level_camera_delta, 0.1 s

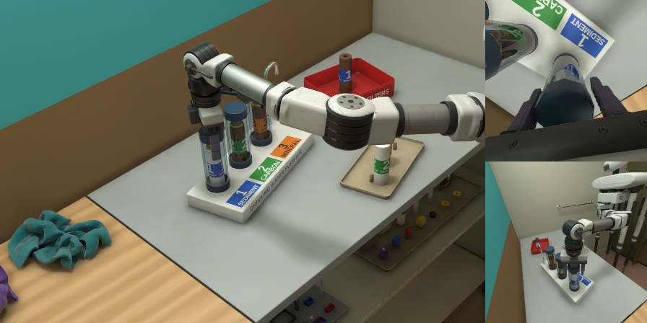R -148 938 1357, -1 100 0, 25 1 -97, 70. Base. Camera 1949, -5 59 81, 100 8 0

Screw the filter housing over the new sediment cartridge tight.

R500501500500500500460 B500500500
